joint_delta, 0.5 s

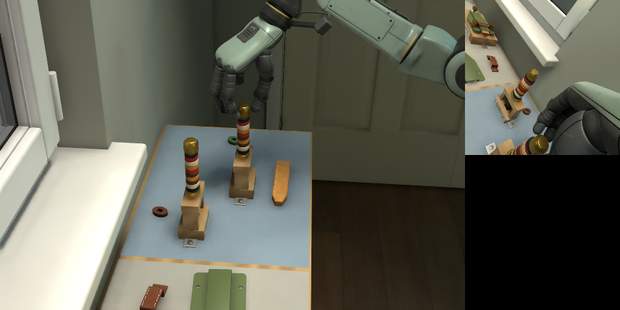R joints -2 1 116 27 -89 -43, 509 117 187, 1 0 -100, 63 77 0, 28, tips 19 33 148, 31 80 150, 8 80 150, -13 48 79. Torso joints 772. Camera 33 1152 813, 37 -76 -54, -90 -43 0

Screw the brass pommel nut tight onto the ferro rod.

R527594384617338222490t500504500i500494500m500495500r500500500
